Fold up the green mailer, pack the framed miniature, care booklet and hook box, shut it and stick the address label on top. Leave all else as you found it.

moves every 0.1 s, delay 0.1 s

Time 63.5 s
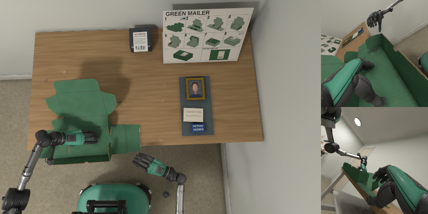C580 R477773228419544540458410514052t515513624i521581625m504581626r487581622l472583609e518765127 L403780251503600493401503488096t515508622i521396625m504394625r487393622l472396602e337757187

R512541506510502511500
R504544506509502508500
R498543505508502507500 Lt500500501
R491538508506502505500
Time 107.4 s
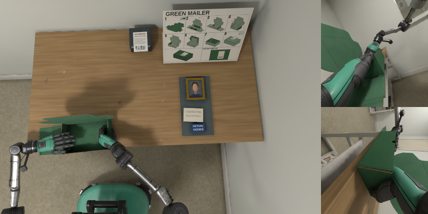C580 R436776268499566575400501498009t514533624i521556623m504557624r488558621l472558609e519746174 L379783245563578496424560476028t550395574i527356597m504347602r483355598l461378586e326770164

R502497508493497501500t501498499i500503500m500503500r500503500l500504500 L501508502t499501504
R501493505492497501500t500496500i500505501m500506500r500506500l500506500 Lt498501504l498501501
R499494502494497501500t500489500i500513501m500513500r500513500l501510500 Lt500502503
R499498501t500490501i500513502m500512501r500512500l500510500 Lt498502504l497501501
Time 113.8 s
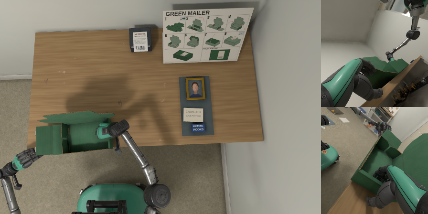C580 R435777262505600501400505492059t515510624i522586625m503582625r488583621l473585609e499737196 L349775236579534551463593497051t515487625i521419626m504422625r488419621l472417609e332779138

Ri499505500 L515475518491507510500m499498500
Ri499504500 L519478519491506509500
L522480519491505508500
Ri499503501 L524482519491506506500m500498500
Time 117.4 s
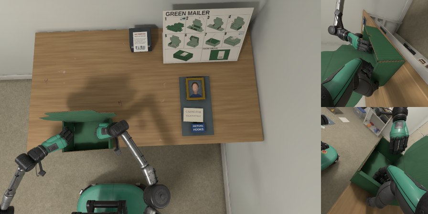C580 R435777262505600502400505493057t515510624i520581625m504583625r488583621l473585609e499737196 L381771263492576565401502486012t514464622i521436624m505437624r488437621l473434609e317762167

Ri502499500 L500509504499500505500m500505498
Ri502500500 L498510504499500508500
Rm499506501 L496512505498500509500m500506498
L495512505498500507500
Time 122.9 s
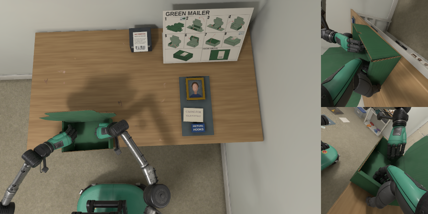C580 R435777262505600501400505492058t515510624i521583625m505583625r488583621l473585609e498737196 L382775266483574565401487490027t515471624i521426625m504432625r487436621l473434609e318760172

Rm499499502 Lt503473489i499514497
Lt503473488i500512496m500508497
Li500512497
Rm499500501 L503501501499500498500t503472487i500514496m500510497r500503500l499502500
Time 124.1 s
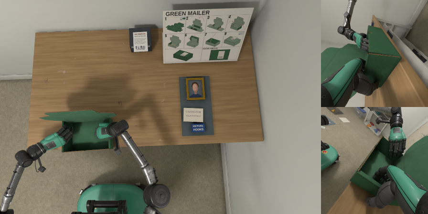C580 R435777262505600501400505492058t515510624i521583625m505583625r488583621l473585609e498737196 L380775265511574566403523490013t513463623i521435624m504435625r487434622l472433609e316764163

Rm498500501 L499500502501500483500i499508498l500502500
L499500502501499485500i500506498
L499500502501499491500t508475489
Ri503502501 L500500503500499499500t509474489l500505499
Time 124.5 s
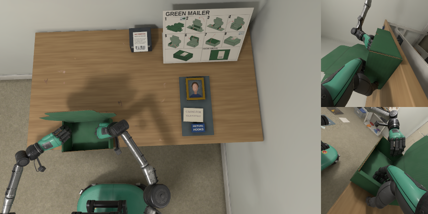C580 R435777262505600501400505492058t515510624i521584625m504583625r488583621l473585609e499737196 L380775265526570567410542491013t511464622i521437623m504435625r488432622l473429610e317767158

L502499503499499509500i499504499
L503499502499499515500t509474489
L504500502499499518500i499505499l499504500
L505500502499499519500
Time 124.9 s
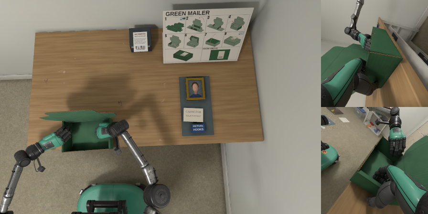C580 R435777262505600501400505493058t515510624i521583625m503583625r488583621l473585609e498737196 L380775265514573566404527491013t514463623i521436624m504435625r488434622l473432609e315765160

Ri502502500 L505500502498499520500i500506498l500502500
Rm500501501 L504501501498500517500m501508497l501500500
L503501501499500509500t505472487i500509497m501510497l501502500
Ri502501501
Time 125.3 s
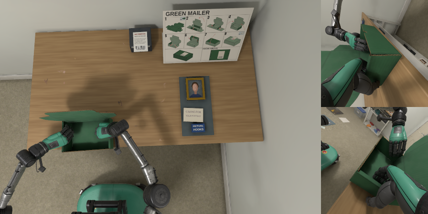C580 R435777262505600501400505493058t515510624i521583625m504582625r488583621l473585609e498737196 L380775266494575566400501490012t517464623i521435623m504437624r488438620l473434609e315760168

Lt503471487m500509498
Ri501501501 Li500509498l500501500
Rm500502502 L502503501499499502500t502482493i500506499m500505499r500501500
L503504501499499505500t500497499i500501500m500501500r500501500
L503505501499500508500t499492498i500499501r499498501
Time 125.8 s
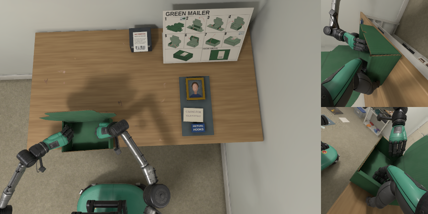C580 R435777262505600501400505493058t515510624i521583625m504582625r488583621l473585609e498737196 L380775266493575566400500490012t517464624i521436624m504437624r488439620l473436609e316760168

L502506501498500507500t500479492i500505499m501504499r500499501
L502505501498500505500t503466485i500512497m501507498r500501500
Lt504467484i500514496
L501504501499500499500m500508497r500503499
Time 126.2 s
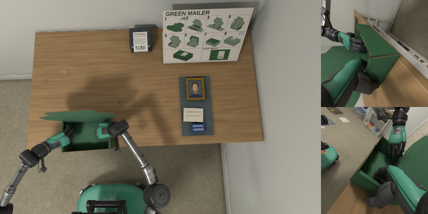C580 R435777262505600501400505493058t515510624i521583625m504582625r488583621l473585609e498737196 L381775266486575565401490490013t516464624i521434624m504437625r488438621l473436609e317759171

Rm501503501 L501504501500500492500
L500504500500500487500
Ri500501500 L500504500500501485500
L500503501500501485500
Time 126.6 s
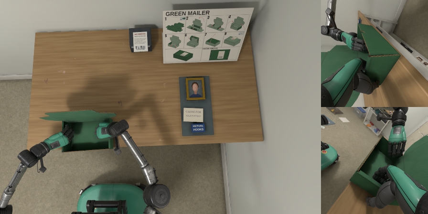C580 R435777262505600501400505493058t515510624i522583625m504582625r488583621l473585609e498737196 L380775266493575565401500490010t515462624i521436624m504437625r488439621l473436609e315760168

L500502501501500484500
Ri500500501 L500502501501500484500t507471486i499510496m501509497r500505499
Rm501504501 L500502501500500484500r501506498l500502499
L500501501500500483500t508471486i499507497
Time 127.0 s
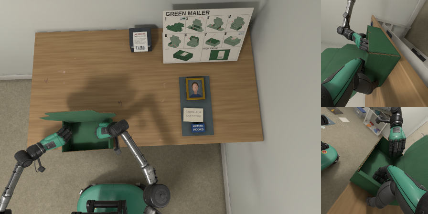C580 R435777262505600501400505493058t515510624i522583625m504582625r488583621l473585609e498737196 L380775265510574567403521491008t514461623i521439624m504437625r487436622l473434610e314763162

L500501502501500483500t509471486m500508496r501508497l499505499
L500501502501499485500t510471486i500504499l498506499
Ri500499501 Lt511471486i500503499m500507497l498507499
Rm500503502 L501501502500499498500i500501500m500506497l498508499
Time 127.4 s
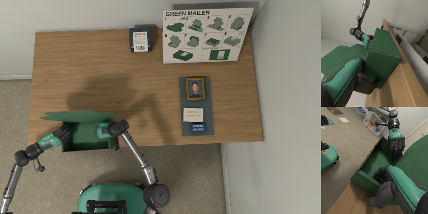C580 R435777262505600501400505493058t515510624i521584625m504583625r488583621l473585609e498737196 L380775265524570567409540491006t512461623i520443622m504439625r488434622l474427610e315765158

L503500502500499507500t512471486
Rm500502501 L505500502499499514500t512471486e498494511
Ri500499500 L506500502499499518500i500502499
Rm500503501 L506501502499499519500t511472486i500503499l498506500
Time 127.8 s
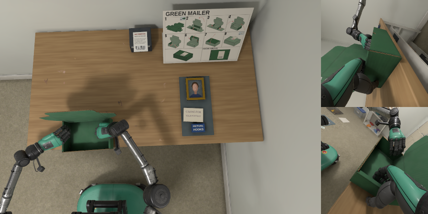C580 R435777262505600501400505493058t515510624i521583626m504583626r488583621l473585609e498737196 L380775265516573566405529491005t514461623i521442623m504439625r488435622l473430609e314764161

L507501501498499519500t511472486l499505500
L507502501498499516500
L505502501i499505499l501502500
Rm500504501 L504502500499500502500i499505498l501502500
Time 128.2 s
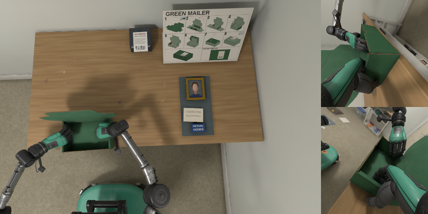C580 R435777262505600501400505492057t515510624i521583625m504582625r488583621l473585609e498737196 L380775266495575566401502490004t517460623i521441623m504440624r488439620l472436609e315760168

hold
Li500505498
L504502501502500499500t508476489i500503499m500504499
L504503503508500500500t508481491i501500500m500502499r500503499l500499500
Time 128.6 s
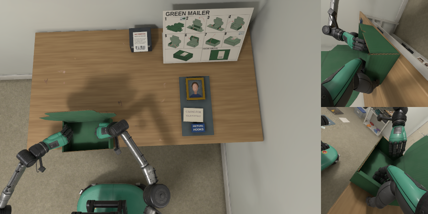C580 R435777262505600501400505492058t515510624i521583625m504583625r488583621l473585609e498737196 L380775266493575565401499490004t517460623i520441623m504440624r488440620l473438609e315760168

L504504504513500501500t508484494i500498501m500501500
L504505505514500501500t506486495i500498501r499502499
Rm500504501 L504507505512500500500t503488496i500498501
Rm500505502 L503508504508500500500t502490496m500501499r500502499
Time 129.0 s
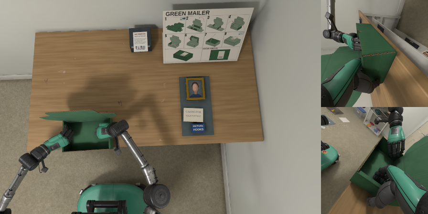C580 R435777262505600501400505493057t515510624i521582625m504582625r488583621l473585609e498737196 L380775267492564576400499490006t520460623i520439624m504439624r488439621l473437609e314761164

L503510503505500500500t501490497
L502513503t500491497
Ri501501501 L502517503t499491497m500501500
L502520503t496489496r500499501
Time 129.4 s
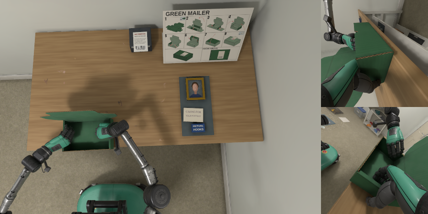C580 R435777261505600501400505493057t515510624i520582625m504582625r488583621l473585609e498737196 L380775268492558581401500490008t521461624i521438624m504439624r488439620l473437609e314763162

L501520503i500499500
Rm500505501 L501520503t497489496
Ri502501500
Lr500501500
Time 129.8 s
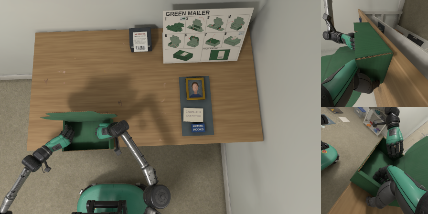C580 R435777261505600502400505493057t515510624i520582626m504583625r488583621l473585609e498737196 L381776267492560579401501489008t517461624i521437624m504439624r488438621l473437609e314763163

Lt500490496
Rm501506501
Lr500501500
Rt500505500i501495500m500497501r500495500l500496500 L501517504504501501500t501484494i500503499m501502499r500502500
Rm500496500l500495500 L501514504502501501500t502476489i500507497m501504498r500503499l500501500
Rt500505500m500495500r500495500 L501510505501502501500t503475489i500507497
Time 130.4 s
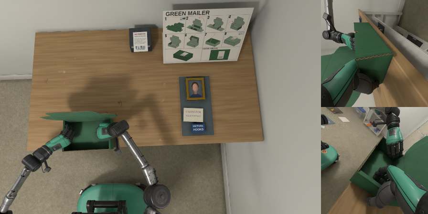C580 R435777261505600502400505493055t515512624i521582625m504582625r488581621l473583609e498737196 L381776267492562578401501489007t515461623i521438624m504440624r488439622l473437609e314763163

Rt500504500i500495500m500496500r500495500l500496500 L501506505500502500500i500505498m500504498r500503499
Rt500504500i500495501m500496501r500495500l500496500 L502502505498502500500m500504499
Rt500504500m500496501r500495500l500495500 L502499504497502499500
R506515501t500499500m500496501r500495500l500496500 L501497503497502499500i500505499
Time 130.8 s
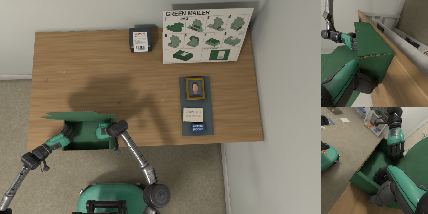C580 R435777261505600501400505492046t515517624i520579624m504577625r488575621l473578609e498737196 L381776268493566575400499491005t515459623i521440623m504439624r487439621l473438609e314762165

R507513501500501497500i501496501m500496501r500495500l499496500 L501497502t503477490m500506498
R508510501500502499500m500495500r500495500l499495500 Li499507498m500507498
R509508501500502500500m500495500r500495500 Li499508497m500508497r501505498l500501500
R508505501500502500500i500495500m500495500r500495500l500495500e506498497 Lt502477489i499509497m500509497
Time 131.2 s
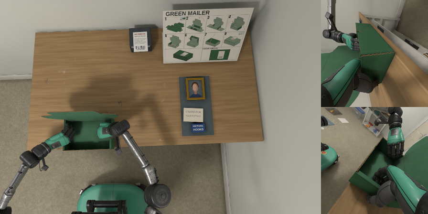C580 R436777262503600500400503494045t515516624i521579626m504572625r488569621l472572609e499737195 L381776268494567574400500492004t516459623i521439624m504439625r487438622l473438609e314761166

R507503500500502500500m500495500r500495500l500495500
R506500500500502500500m500495500r500495500l500495500 Lr500504499
R505497501500502501500i500494500m500495500r500495500l500495500
R503496501501502502500i500495500m500495500r500495500l500494500
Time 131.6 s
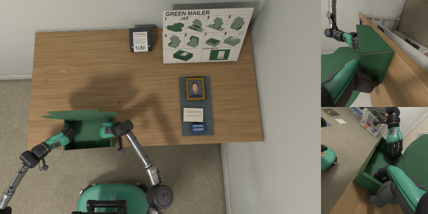C580 R438777262502600499400502497040t515516624i521575626m504566625r488563621l472566609e502737194 L381775268494567574400500492004t516458623i520439624m504440625r488439621l473438609e314760166

Ri500495500m500495500r500495500l500494500
R500500500i500494500m500495500r500495500l500494500
Ri500494500m500495500r500495500l500494500
Ri500494500m500495500r500495500l500494500
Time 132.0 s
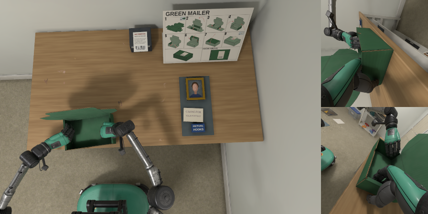C580 R439776262500600500400500498033t515516624i521568626m504560625r488556622l472559609e503737194 L381775268494567574400500492004t516458623i520439624m504440625r487440621l473439609e314760166

Ri500494500m500495500r500495500l500495500
Ri500494500m500495500 Lt501477490
Ri500494500m500495500
Ri500494500m500496500
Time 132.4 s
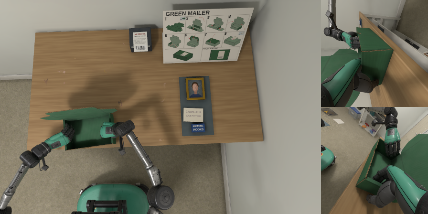C580 R439776262500600500400500498027t515516624i521561626m504554626r487552622l472554609e503737194 L381775268494567574400500492004t516458623i520439624m504440625r487439621l473439609e314760166

Ri500494500
Ri500494500
Rt500508499i500495499m500499499 L500500500
Rt501520497i499493497m500496498r500498499
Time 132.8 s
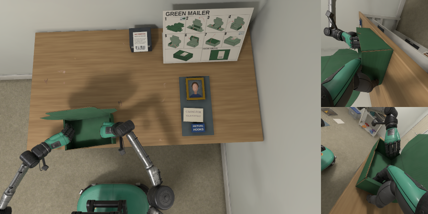C580 R439776262500600500400500498022t515516624i521554626m504551626r488551622l472553609e503737194 L381775268494567574400500492004t516458623i520439624m504439625r487439621l473439609e314760166

R501500498t502530494i499489495m500494497r500497499 L500500499
Rt503530491i499488494m501491496r501496498l500499500 L500500498
Rt502525492m501491496l500496500
Rt502526491i499489496m501488495r501495498l501495499 Lt500478489i500510496m501509496
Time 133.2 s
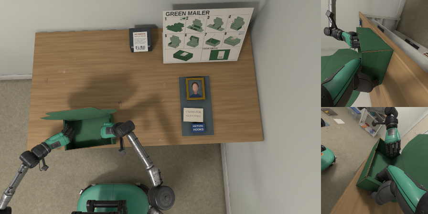C580 R439776262500600500400500498005t515529623i521547623m505549625r487551622l472553610e503737193 L381775268494567574400500492004t516458623i520439624m504439625r487439621l473439609e314760166

Rl501497499
Rl502497499
R500497499m500490495 L500497500
R500494498500502500500 L500493500
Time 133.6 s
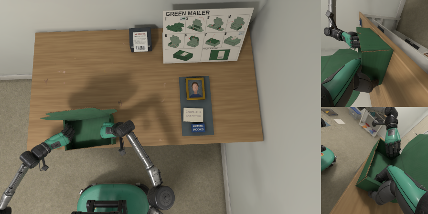C580 R439776262500600500400500498004t515528624i522546624m505548626r488550622l472551610e503737194 L381775268494567574400500492004t515458623i521439624m504439625r487439621l473439609e314760166

R500493496500504500500 L500493501500503500500
R500495492500506500500 L501495501500506500500
R500497489500508500500 L501497502500507500500
R500498488500508500500 L501497502500507500500
